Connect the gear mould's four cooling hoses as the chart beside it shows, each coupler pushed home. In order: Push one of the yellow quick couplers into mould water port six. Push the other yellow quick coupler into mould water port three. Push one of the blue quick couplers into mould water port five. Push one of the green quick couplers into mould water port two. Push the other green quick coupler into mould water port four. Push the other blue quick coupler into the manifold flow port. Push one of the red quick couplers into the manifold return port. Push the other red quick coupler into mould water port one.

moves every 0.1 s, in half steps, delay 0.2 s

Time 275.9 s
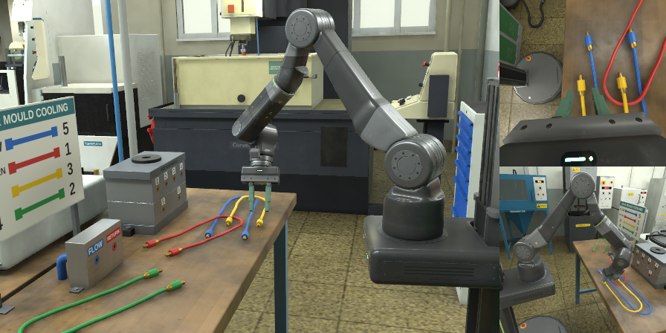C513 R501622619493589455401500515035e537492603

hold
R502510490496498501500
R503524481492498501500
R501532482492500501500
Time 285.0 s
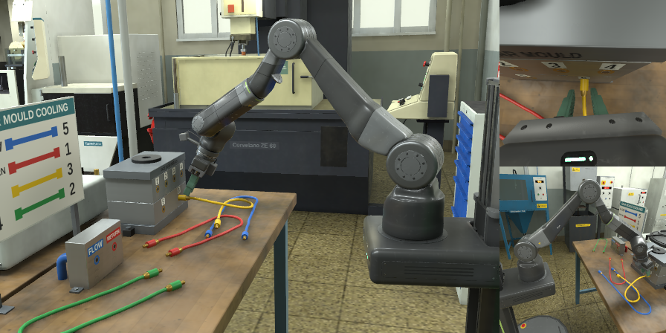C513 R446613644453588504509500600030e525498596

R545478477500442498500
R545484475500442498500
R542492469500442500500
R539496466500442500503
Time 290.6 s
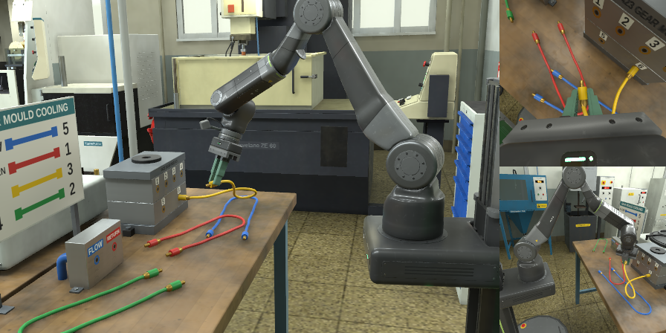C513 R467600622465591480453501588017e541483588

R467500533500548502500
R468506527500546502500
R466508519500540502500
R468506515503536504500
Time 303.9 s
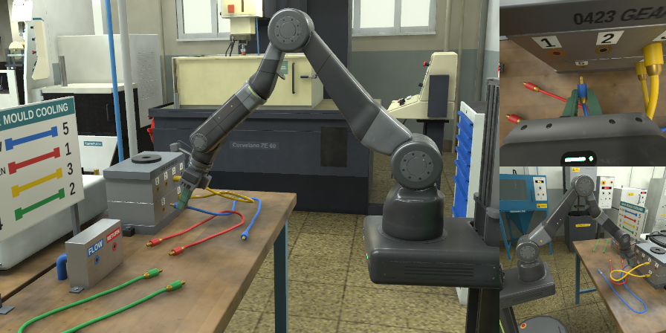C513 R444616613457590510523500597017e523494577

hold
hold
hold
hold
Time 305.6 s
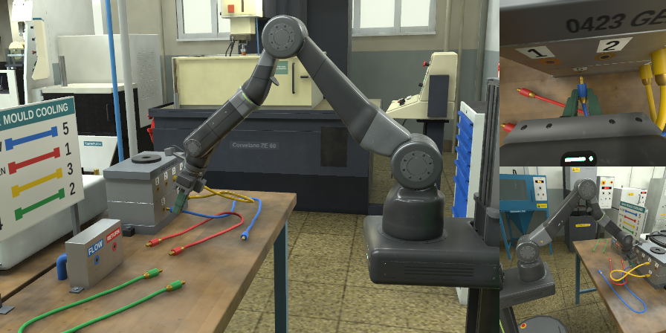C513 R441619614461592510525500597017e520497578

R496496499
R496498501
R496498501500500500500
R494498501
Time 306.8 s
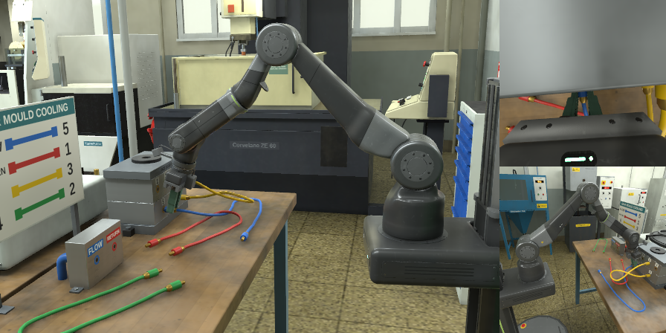C513 R437618615471595508525500597017e516501579

R496500501
R492500501
R488500502
R486500502
R484498502
R481498505
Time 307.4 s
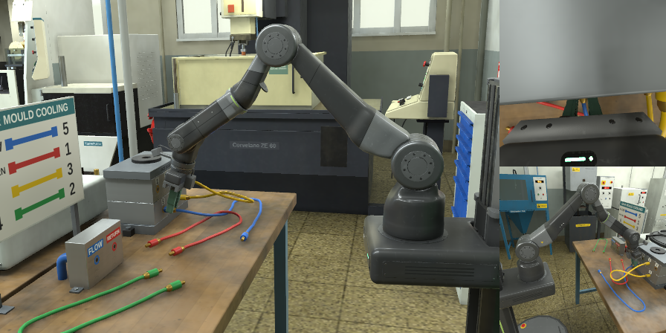C513 R436618616471596508525500597017e515502579

R481498505
R481498505
R482498503
R488498502
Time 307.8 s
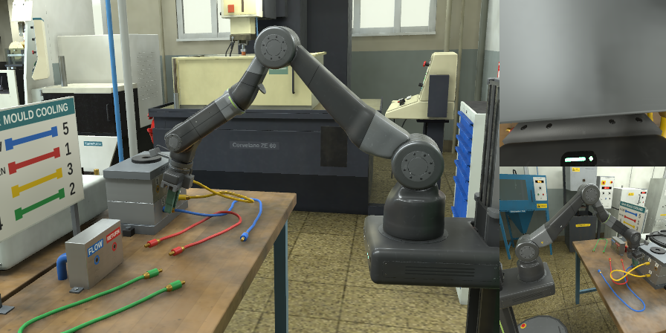C513 R435618616473596507525500597017e514503579

R492498501
R498498500
R502498498
R506498497
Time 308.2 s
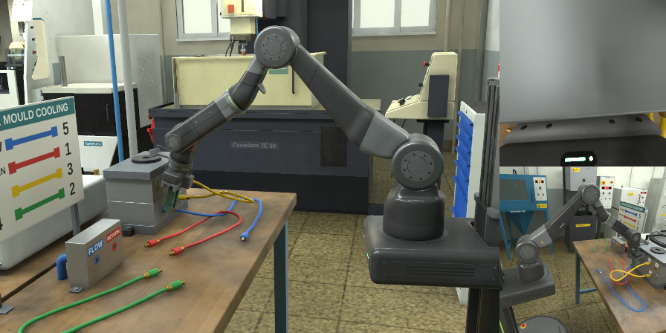C513 R435618616472596507525500597017e515503579

R508498497
hold
hold
R504496497
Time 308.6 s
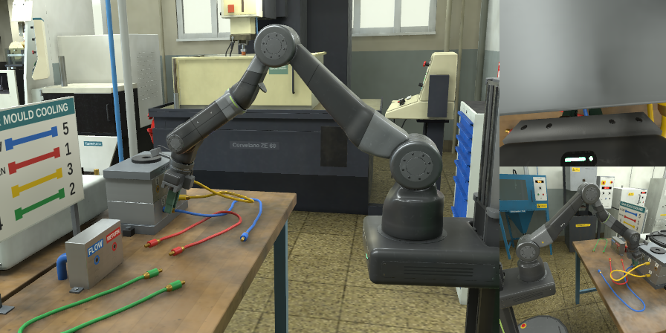C513 R435619616470595508525500597017e515502579

hold
hold
hold
R504498499500500500513
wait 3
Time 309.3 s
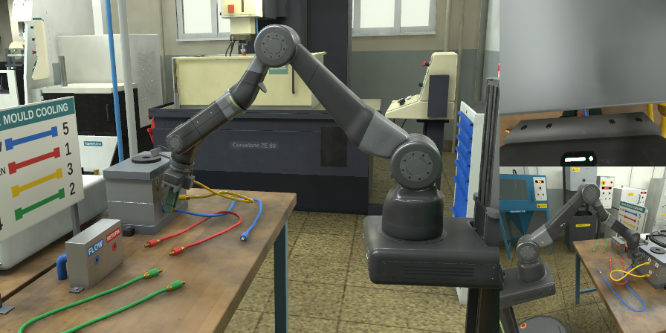C513 R435619616470595508525500597017e515502579

R504496497
R513482494
R525464488500502500500
R535444477500516502500
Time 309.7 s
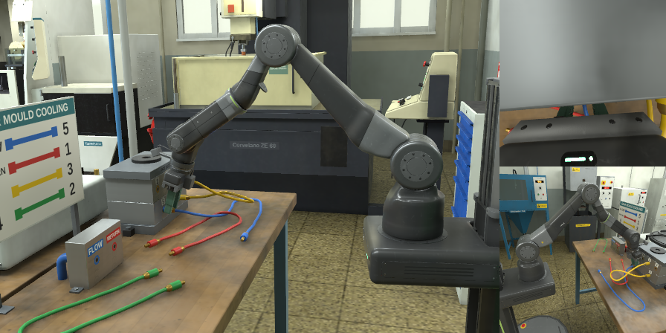C513 R436618616471595508525500597030e516502579

R543434463500534502500
R546428444503546504500
R546432432503554504500
R538446417503556504500
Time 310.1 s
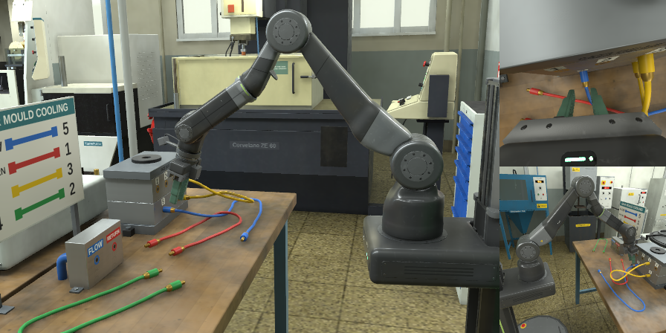C513 R442608611471595511537500593030e524492574

R528466407502558502500
R517486400502558502500
R511500401503558504500
R505510402503558504500
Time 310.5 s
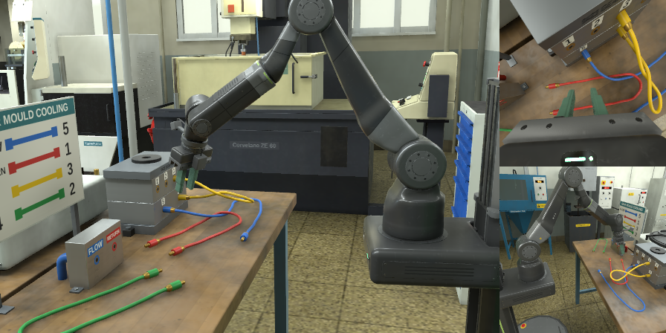C513 R450597594476594525571500571030e533483562

R503514402502558502503
R500518405502558502500
R500520407502558502500
R500522405502558502500
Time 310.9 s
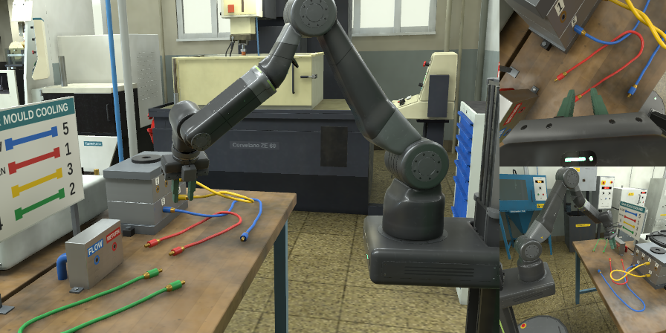C513 R452598573487593535594500535030e530486549

R498522403504558499500
R498520403504558499500
R498520403504556499500
R499518401502556500500
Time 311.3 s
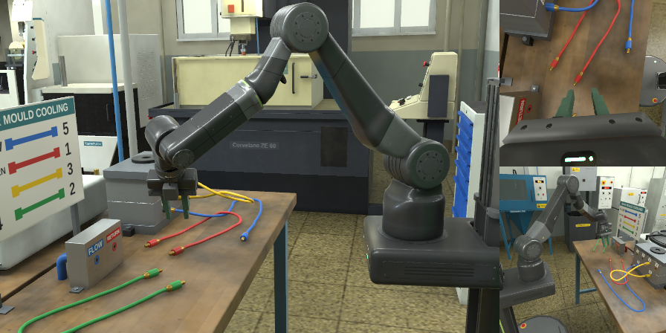C513 R451603552503592540600500493033e523495536

R499518401502554498500
R500518407502550498500
R502520417502544498500
R504528433502538500500
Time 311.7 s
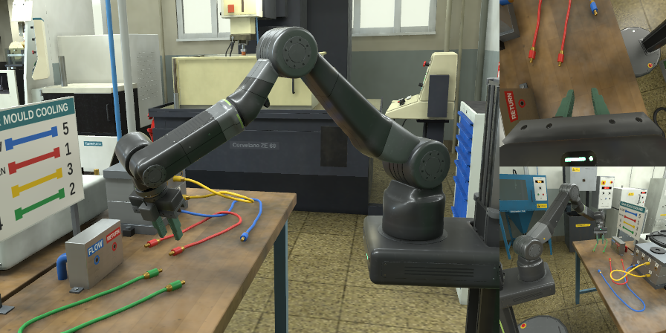C513 R450607531520590538588500453033e516507525

R504538449500530500500
R508542471500518500500
R508538489
R508528499
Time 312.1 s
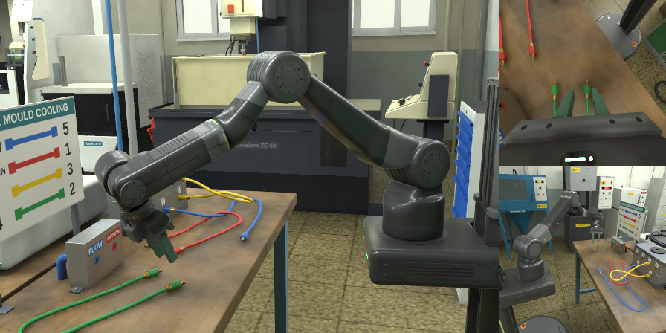C513 R450613516531590532571501430033e512518518

R504516501
R505506503
hold
R502498502
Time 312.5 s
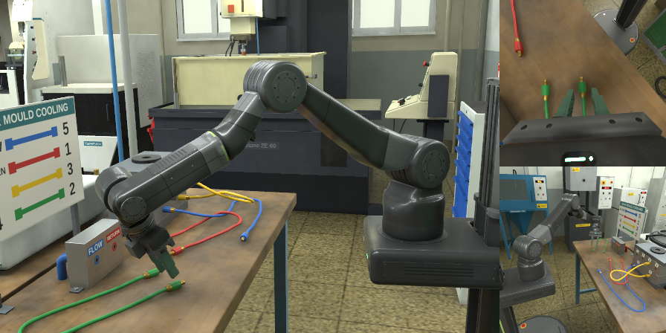C513 R451620514532589531569501428033e510521516

hold
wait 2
R501498504
R501498506
hold
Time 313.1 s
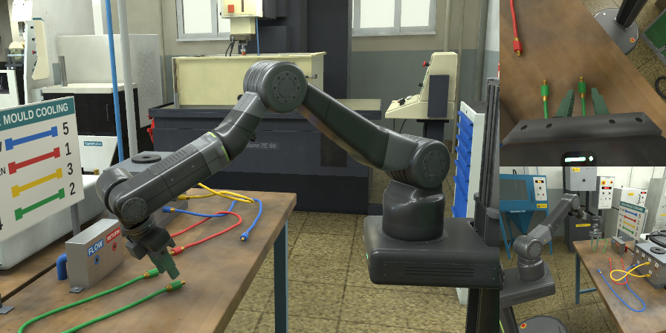C513 R452620514532589531569501428033e510521516

hold
hold
R505514507500500498500
R508530511502500498500
R510538513
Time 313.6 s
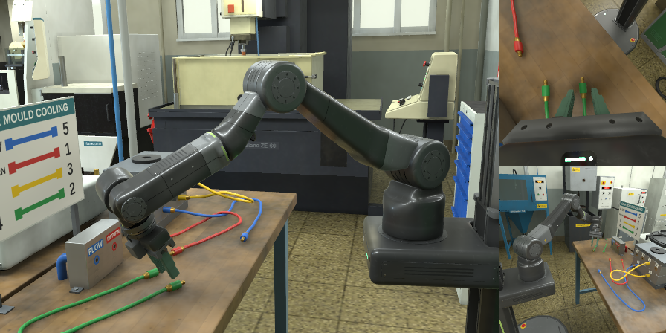C513 R452621515532589531570500428033e510521516

R510534511
R507526509
R505518505500500500467
R505508503
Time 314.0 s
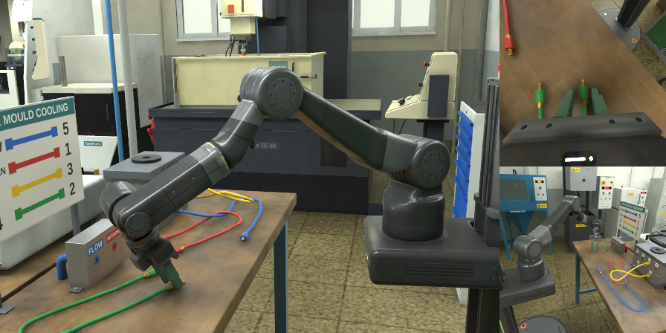C513 R453628517533589532569500428033e508524516

hold
hold
hold
hold
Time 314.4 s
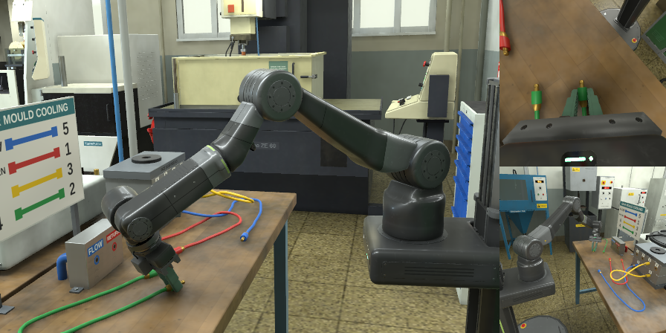C513 R453630517533589532569500428017e508525516

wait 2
R500496502
R500480502
R500458502
R501432504500492500500
R499410508500480500500
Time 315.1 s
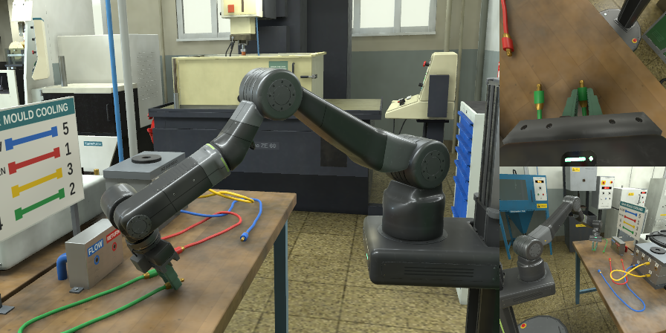C513 R453628517533589532569500428017e508524516

R499392518500464500500
R499384535500450500500
R500392557500444500500
R501408575500444500500
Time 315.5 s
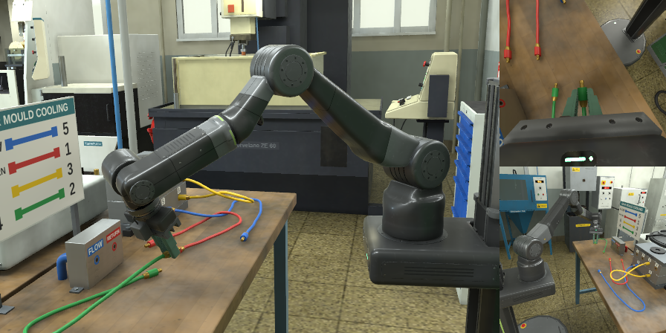C513 R452608520526589538582500443017e514513518

R504432590500444500500
R503450603500442500500
R506464608500442500500
R506472608500444500500
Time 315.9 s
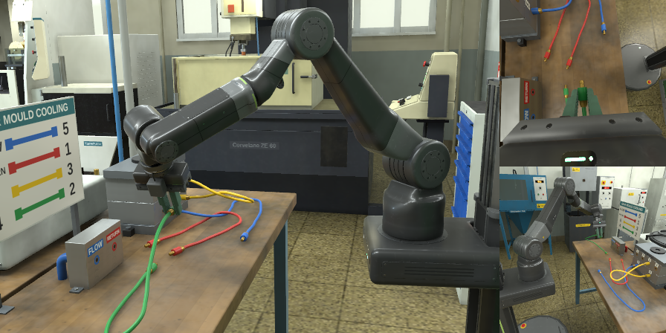C513 R452591536508589545598500482017e525496527

R508478606500444500500
R510482606500444500500
R510488608500444502500
R510492608500444500500
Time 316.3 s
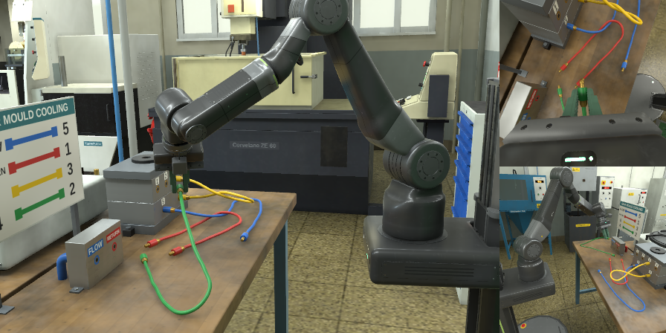C513 R453586559490589544597499524017e535484540

R510496610500442500500
R509498610498442500500
R507504612500444500500
R505510613500446500500
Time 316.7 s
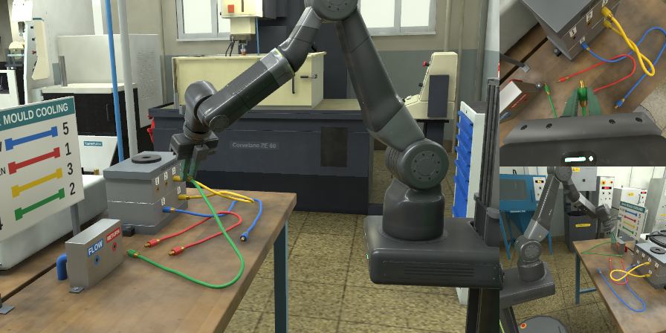C513 R455585582472589535578500562016e543477553

R500518607500448500500
R495526600500450500500
R484534583502456500500
R474538567502462500500
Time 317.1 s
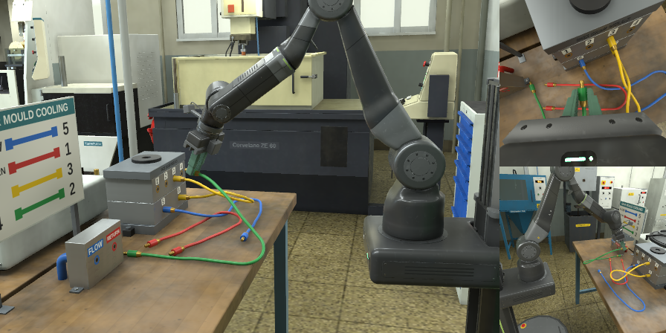C513 R455588606461590521549501587016e545476565

R469538547502474500500
R467536533502484500500
R471528521500492500500
R475522512
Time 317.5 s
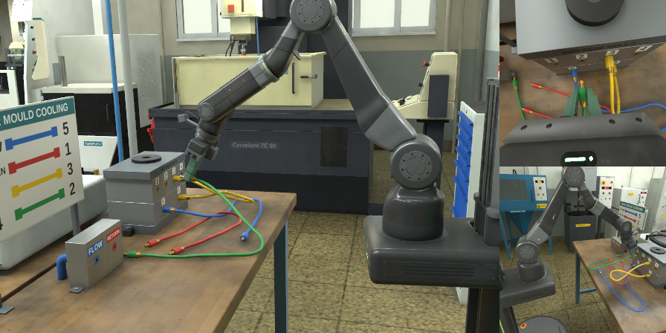C513 R449596619457589512527500596016e537483576

R483514505
R490508501
R496502501
hold
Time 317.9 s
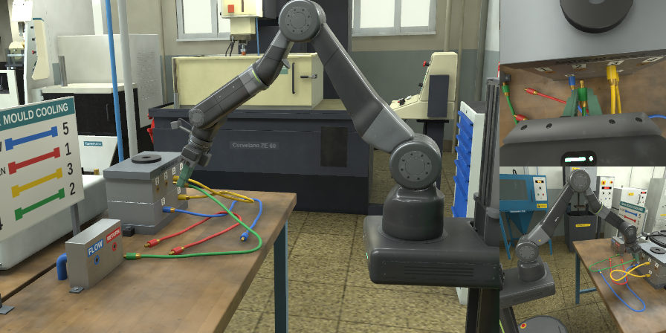C513 R444601622457590511525501597016e530488579

hold
R502498498
hold
hold
R502498498
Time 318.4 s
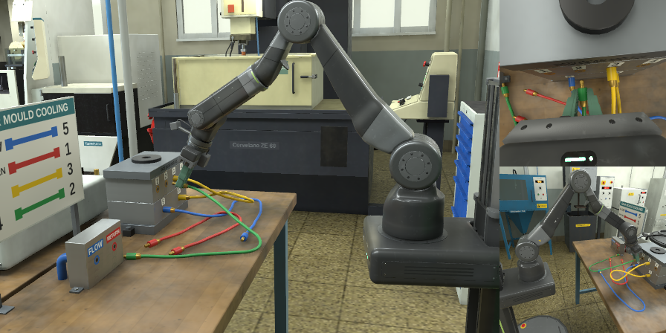C513 R443601622457589511525500597016e530488579

R501498496
hold
hold
hold
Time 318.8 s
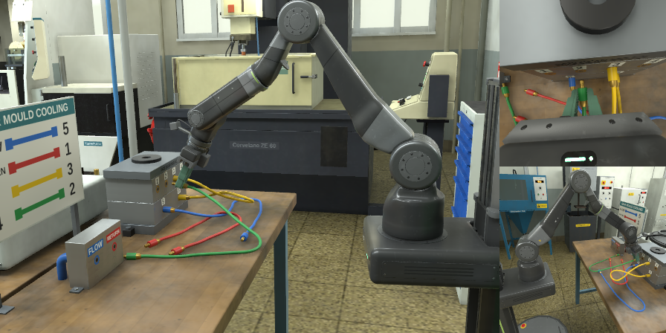C513 R443601622457589511525500597016e530488579

hold
R500498500499500496500
R498498500499500492500
R494496501498500488500
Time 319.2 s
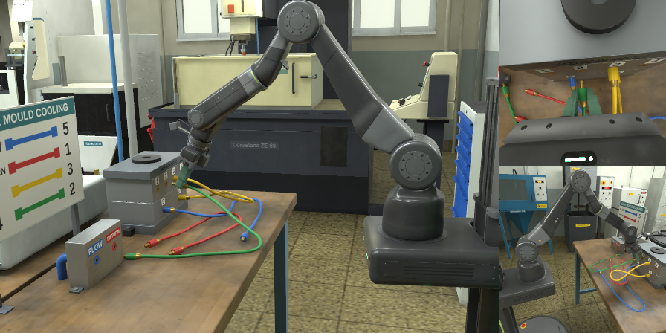C513 R443601621457589511525500597016e530488579

R494496501498500486500
R494496501496500484500
R494496501496500484500
R494496501496500486500
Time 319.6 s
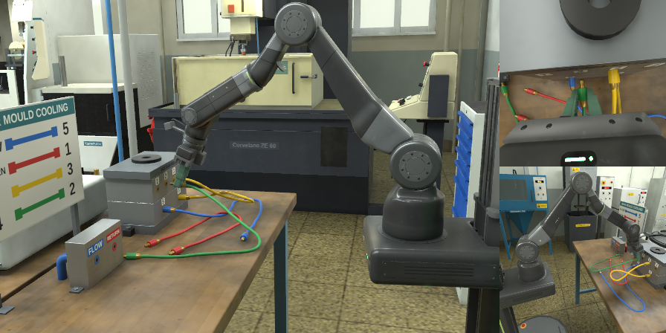C513 R442601622464593510525500597016e527490580

R496498501
R494498501
R494496501
R492498501
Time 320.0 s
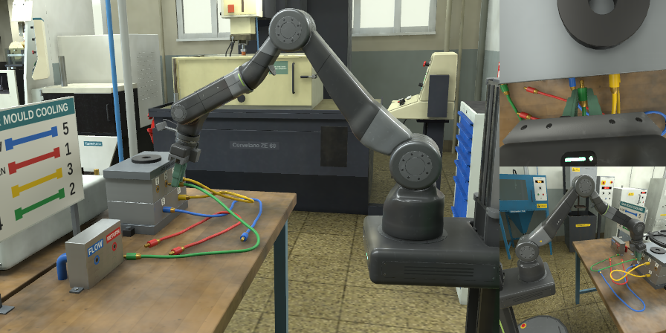C513 R440601622473596507525500597016e524493580

R492498501
R492498501
R492498501
R492498501
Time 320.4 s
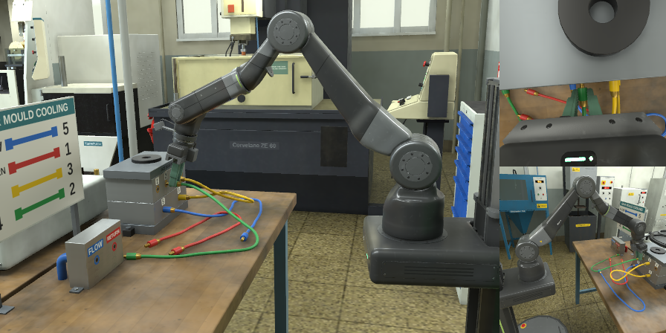C513 R438601623472596507525500597016e523494581

hold
hold
R498498498
hold
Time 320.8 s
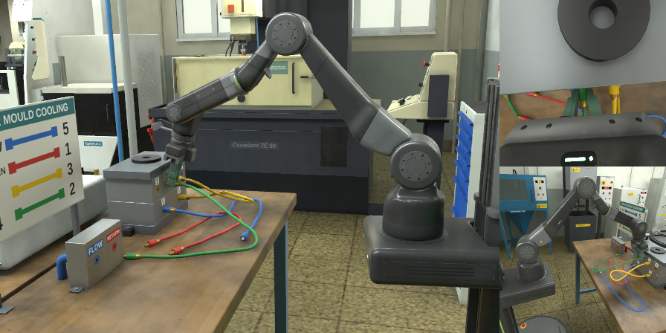C513 R437601623473596507525500597016e522495581

hold
R494496499
R492496501
R488496502
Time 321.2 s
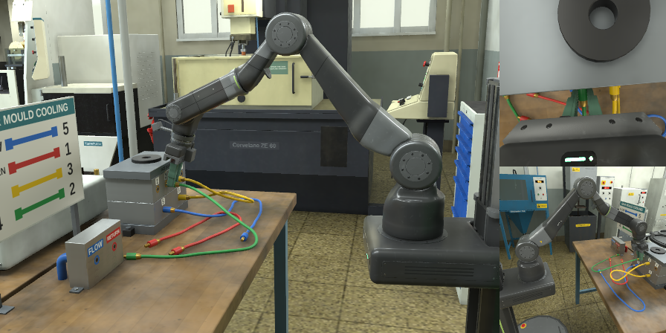C513 R437601623473596507525500597016e522495581

R486496502
R484496502
R480498503
R480498503
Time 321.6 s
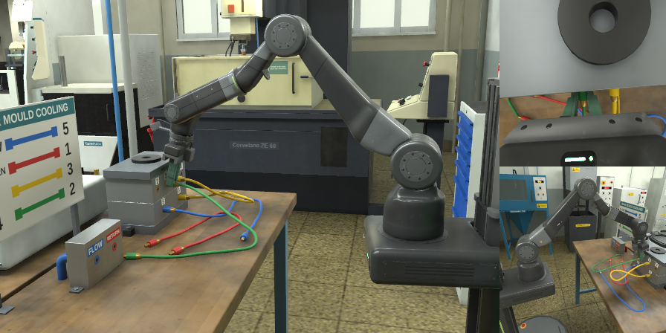C513 R436601623474596507525500597017e521497581

R482498503
R486498502
R490498501
R496498499
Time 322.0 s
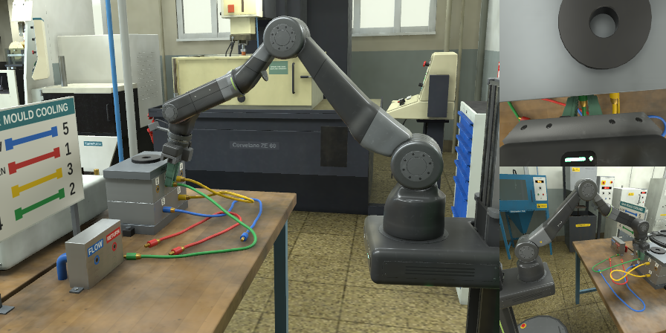C513 R435601624475597506525500597017e520498582

R500498498
R504498497
R508496497
hold
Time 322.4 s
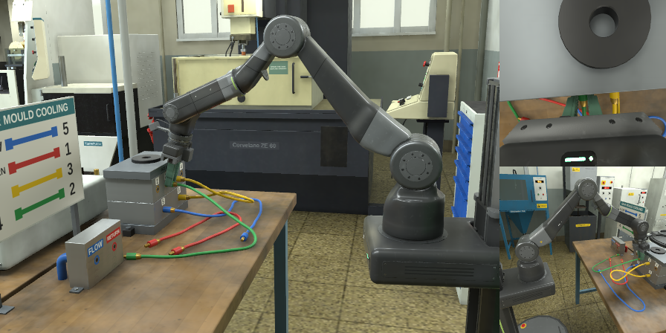C513 R435601624474596507525500597017e521497581

R507496495
hold
hold
R504496497500500500500
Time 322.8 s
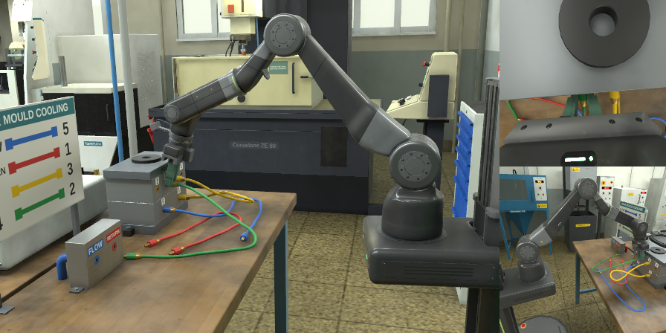C513 R435601624472596507525500597017e522496581

hold
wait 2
R502498498
hold
hold
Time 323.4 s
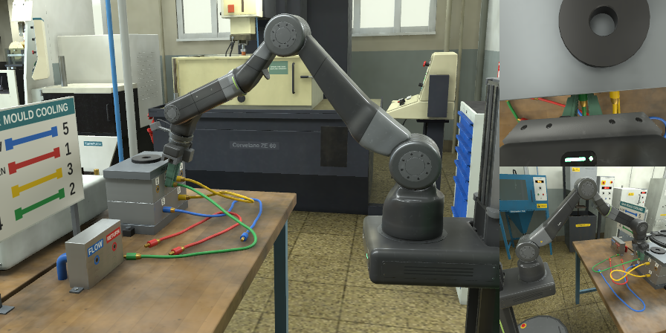C513 R435601624472596507525500597017e522496581

hold
R502498498500500500514
hold
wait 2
R506494499
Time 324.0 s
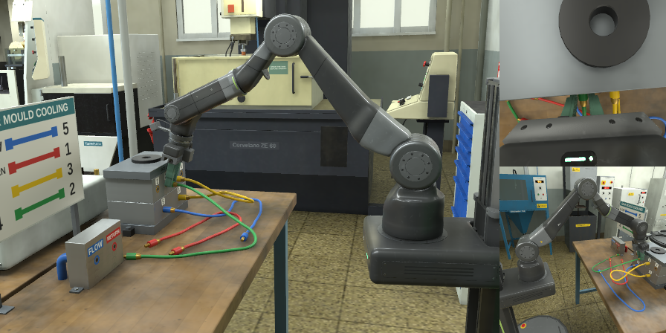C513 R435601623472596507525500597030e522496581

R516482496
R526466488500498500500
R538452472500496502500
R546448457501494504500
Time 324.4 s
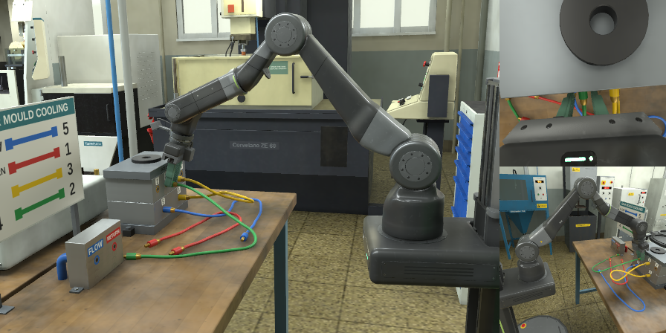C513 R437599623472596507525500597031e523495581

R545460435501494504500
R536480416501492504500
R520496404503492506500
R507504400501492506500
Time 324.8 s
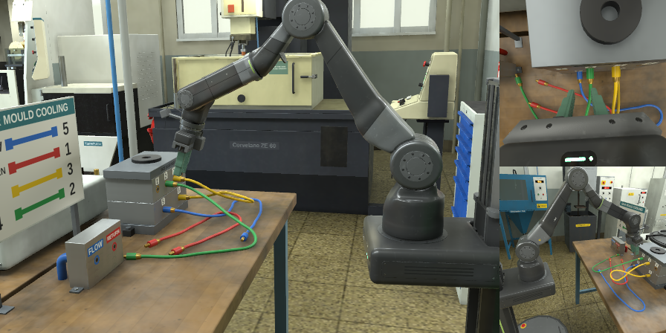C513 R445590614470595507522500598031e533485575

R499512399501492506500
R491516400501490506500
R483516401499490506500
R475516405499490508503
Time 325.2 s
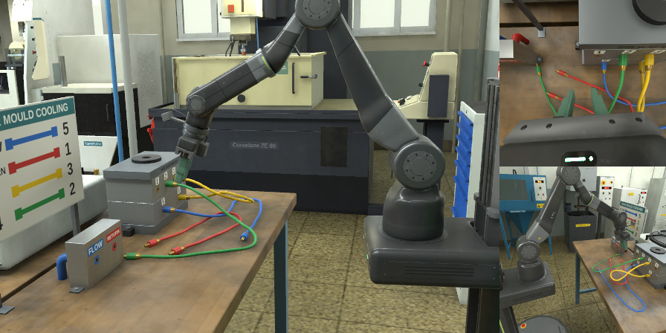C513 R447591594465594506516500599031e538481566

R462518411501492508500
R451522418501492506500
R441530430499490506500
R437540443499490506500
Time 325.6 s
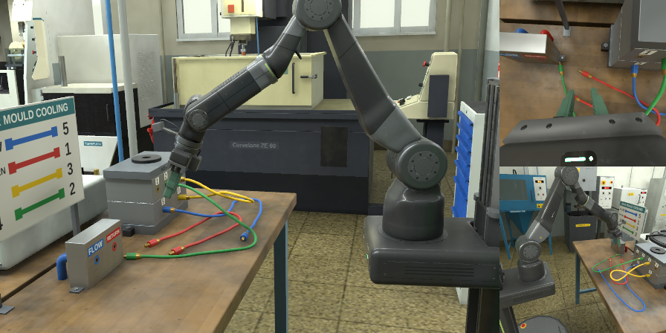C513 R441595573460592504509499600031e535482557

R445554458499492506500
R457564472499494506500
R473564484499494506500
R482558491
